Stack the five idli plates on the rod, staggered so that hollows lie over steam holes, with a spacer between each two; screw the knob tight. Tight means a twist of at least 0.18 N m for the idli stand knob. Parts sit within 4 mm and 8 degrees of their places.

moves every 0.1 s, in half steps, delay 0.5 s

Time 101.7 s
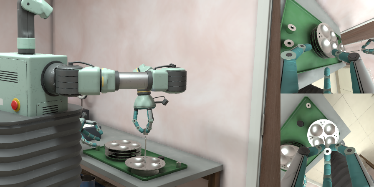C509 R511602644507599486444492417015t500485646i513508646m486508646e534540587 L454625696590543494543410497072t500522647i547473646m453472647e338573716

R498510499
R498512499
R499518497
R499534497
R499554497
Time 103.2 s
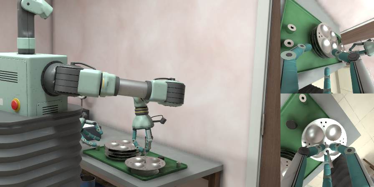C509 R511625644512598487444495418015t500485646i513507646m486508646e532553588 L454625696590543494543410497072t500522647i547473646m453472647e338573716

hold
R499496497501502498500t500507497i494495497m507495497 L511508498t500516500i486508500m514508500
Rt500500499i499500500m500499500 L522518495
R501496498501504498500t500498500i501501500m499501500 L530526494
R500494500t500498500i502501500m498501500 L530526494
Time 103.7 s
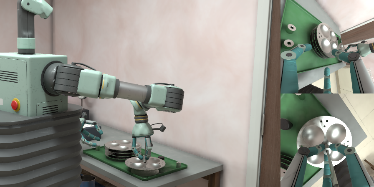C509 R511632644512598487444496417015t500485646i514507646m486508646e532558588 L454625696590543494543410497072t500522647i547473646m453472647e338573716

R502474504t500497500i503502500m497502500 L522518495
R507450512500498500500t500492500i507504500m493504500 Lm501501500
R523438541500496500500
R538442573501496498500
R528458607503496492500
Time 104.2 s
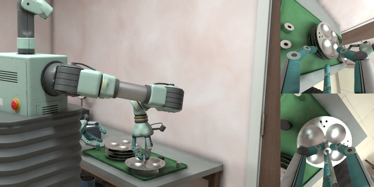C509 R511632644512598487443497418019t500482647i515508646m485509646e532558588 L458628695590543494543410497062t500538647i534480647m465480647e341575716

R506470626504494486500i501501500
R481480636506492480500
R468482637508490477500
R462484638509490475500
R462484638509490475500
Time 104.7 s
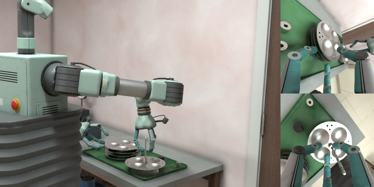C509 R515623651513598488443497418034t500475647i522512646m478512646e532553592 L460630695590543494543410497061t500538647i534480647m467481647e344578716

R462486638509490475500
R465488635509492475500e401488619
R468498622510492478500
R472510601508494481500
R482528565e431516555
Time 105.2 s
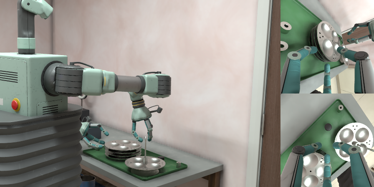C509 R512620678526596493448508415035t500474647i522513646m478513646e522549615 L460630695590543494543410497061t500538647i534480647m467481647e344578716

R491536532e454522534
R498532506e477518516
R499520497503498499500
R501506496
R499498497
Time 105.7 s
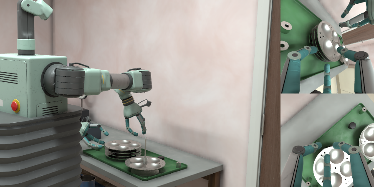C509 R506619704541591499455519413035t500474647i522513646m478513646e504548637 L460630695590543494543410497061t500538647i534480647m467481647e344578716

hold
hold
hold
hold
R502498494
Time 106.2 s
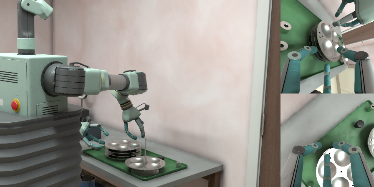C509 R505625706542591501456521412035t500474647i522513646m478513646e499551640 L460630695590543494543410497061t500538647i534480647m467481647e344578716

hold
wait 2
R501496496
hold
hold
R502512497
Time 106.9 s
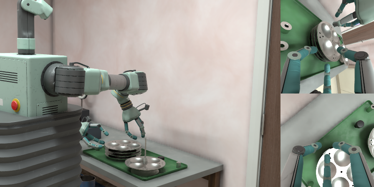C509 R505625706542591501456521412035t500474647i522513646m478513646e499550640 L460630695590543494543410497061t500538647i534480647m467481647e344578716

R501526498 L501498496
R501534498
R499530497 L502498497
R499520497 L508498495
R501514496 L517498497
L532498495
Rm498503502 L544498495
L549496494
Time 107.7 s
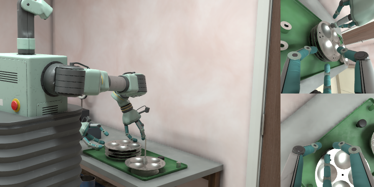C509 R506629706542591501456521412035t500474647i522513646m478513646e498553640 L460630695590543494543410497061t500538647i534480647m467481647e344578716

Rm497504502 L546496492
R498490496 L535496494
R498480496 L523498494
R498468496m496504501
R501462496
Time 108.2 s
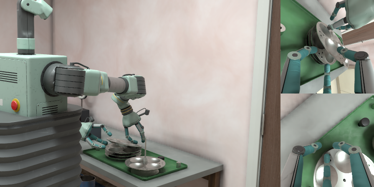C509 R506631706542591501456521413034t500474647i522513646m479511646e498555640 L465630695590543494543410497061t500538647i534480647m467481647e348578716

R501468496 L501496498501500498500
Rm499500500 L501496498
Rm502498500
hold
Rm502498499
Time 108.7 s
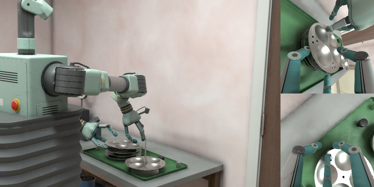C509 R506628706542591501456521412036t500474647i522513646m477514647e498553640 L471630694590543494543410497061t500538647i533480647m467481647e355579717

hold
Lt500490502
Lt500487500
Lt500478494
Lt500475489
Lt500477488
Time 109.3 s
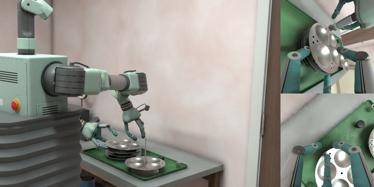C509 R506625706542591501456521412036t500474647i522513646m477513647e499551640 L471630694590542494542409497061t500538647i533480647m467481647e355579716

Lt500481490
Lt500484491
Lt500486492
R499496497 Lt500487491
Lt500487491
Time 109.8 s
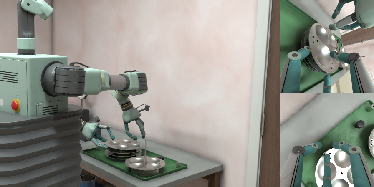C509 R506625706542591501456521412035t500474647i522513646m478513646e499551640 L471630694590542494542409497043t500512640i533480647m467481647e355579716

Lt500487486
Lt500486485
Li499503500m500503500
Lt500491490i499506500m501506500
R501494496 Lt500492491i498507500m502508499
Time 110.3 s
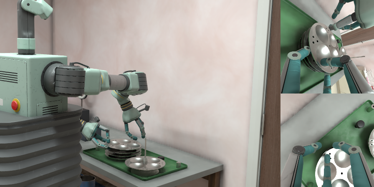C509 R506625706542591501456521412035t500474647i522513646m478513646e499551640 L471630694590542494542409497044t500488627i533480647m467480647e355579716

R507476493500502500500
R518460483502504501500
R547468464501510503500
R578494443501516506500 L501496496500500500500
R601520425502520508500 L499486497499500494500
R613532419502522511500 L499472494499500487500
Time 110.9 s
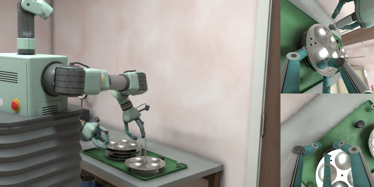C509 R506625706542591501456521412035t500474647i522513646m478513646e499551640 L471630694591542494542409497052t500481623i534476647m466476647e354579716

R615536415502524511500 L505452482499498480500
R615536415501524510500 L514436461499496476500
R615536415502524508500 L532426430500492481500
R614536417502524508500 L543426404500488488500
R609534421502522508500 L552432395501486496500
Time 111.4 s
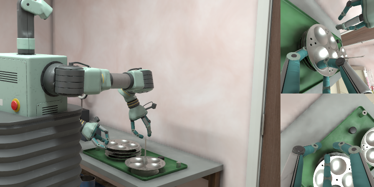C509 R515622700540592498450521416035t500474647i522513646m478513646e507548634 L471629694591542494541409497052t500481623i534476647m466476646e354580716

R603532426502520508500 L551440397499486497500
R583526439501516506500 L541452415e581532472
R561516454502512504500 L529462433499492497500
R533508471501508503500 L516476460
R514500485
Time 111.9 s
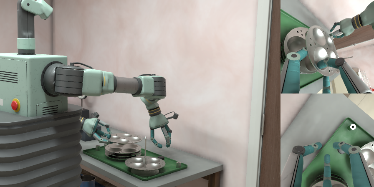C509 R538630683533594493436517425035t500474647i522513646m478513646e519553619 L475618686595530497530405499052t500481623i534475647m466476646e355586713

L499494494
L497496501500500500500
hold
hold
hold
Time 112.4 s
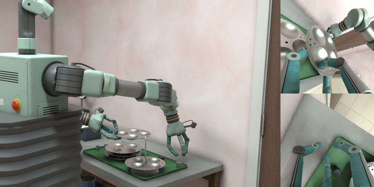C509 R555636672528596491427515433035t500474647i522513646m478513646e523557612 L483609670596529503529404501053t500480623i534475647m466476646e369592708

hold
hold
R496496499 L496498499
R494496501
hold
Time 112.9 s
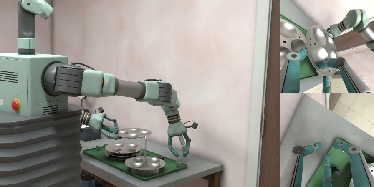C509 R556636672527596490426514434035t500474647i522513646m478513646e523557612 L483609670596529504529404501053t500480623i534475647m466476646e370592708

hold
hold
L505476484
L514456468
L529440440501500498500
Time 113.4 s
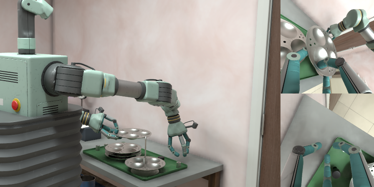C509 R555636672527596490426514434035t500474647i522513646m478513646e523557612 L483609670596529504529404501052t500481623i534475647m466476646e370592708

L543442416
L555458397
L559476391
L553494401
L541506419
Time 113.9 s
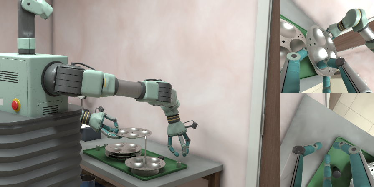C509 R555636672527596490426514434035t500474647i522513646m478513646e522557612 L484607668596529504529404501053t500480623i534475647m466476646e372592708

L525516447
L510522473
L501518491
L497510498
hold
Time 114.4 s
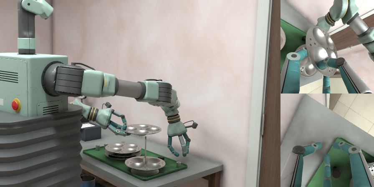C509 R555636672527596490426514434035t500474647i522513646m478513646e522557612 L495600650596529504529404501052t500481623i534475647m466476646e392595698

hold
hold
L498500499
L500502500
L500504500
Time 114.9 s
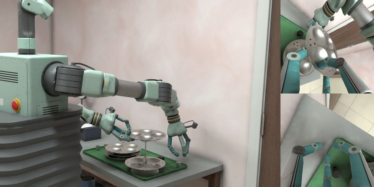C509 R555636672527596490426514434035t500474647i522513646m478513646e522557612 L498603644596529504529404501053t500480623i534475647m466476646e396599693

L497504501
L497504501
L496506499
L497508501
L496508499
hold
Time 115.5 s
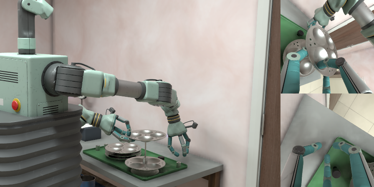C509 R555636672527596490426514434035t500474647i522513646m478513646e522557612 L499604644596529504529404501053t500480623i534475647m466476646e396599692

hold
hold
L498498499
hold
hold
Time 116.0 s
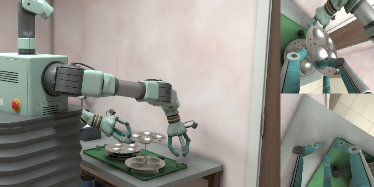C509 R555636672527596490426514434035t500474647i522513646m478513646e522557612 L499606644596529504529404501052t500481623i534475647m466476646e396600692

L497516498
L496536499
L496562499
L496576499
L497582501
L496580499
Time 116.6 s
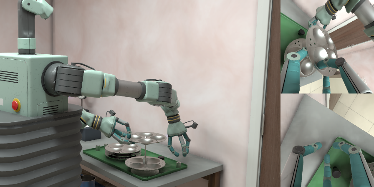C509 R555636672527596490426514434035t500474647i522513646m478513646e522557612 L499607644596529504529404501053t500480623i534475647m466476646e395600692

L496568499
L497552498
L497530498
hold
hold
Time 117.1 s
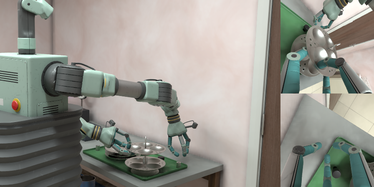C509 R555636672527596490426514434035t500474647i522513646m478513646e522557612 L499620644596529504529404501052t500481623i534475647m466476646e392604690

hold
Lt500508511i510494500m490494500
Lt500520519i514492500m486492500
Lt500520519i515492500m485492500
Lt500515509i510496499m488495499
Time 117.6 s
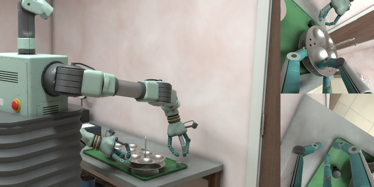C509 R555636672527596490426514434035t500474647i522513646m478513646e522557612 L498629643596529504529404501053t500480623i534475647m466476646e389608687

Lt500510503i503502500m497501500
Lt500510502i499504500m501503500
Lt500510502i498504500m503504501
Lt500510501m502503500
Lt500512502
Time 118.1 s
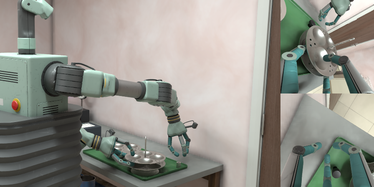C509 R555636672527596490426514434035t500474647i522513646m478513646e522557612 L498629643596529504529404501061t500498641i547468647m453469647e389608687

Lt500512504
Lt500508503
hold
hold
R489488483 L474496500
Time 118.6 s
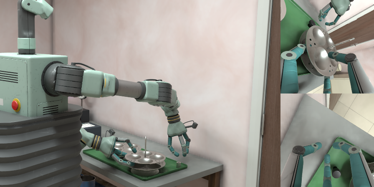C509 R555636672527596490426514434035t500474647i522513646m478513646e522557612 L498629643596529504529404501066t500513643i547472647m452472647e389608687

R480478465 L448496499500498500500
R472466444 L418498501500496500500
R467462430 L406498505500492500500
R467478433 L411498523498482503500
R471498445500500500500 L425496542497470505500
R481522466 L438496558497460508500
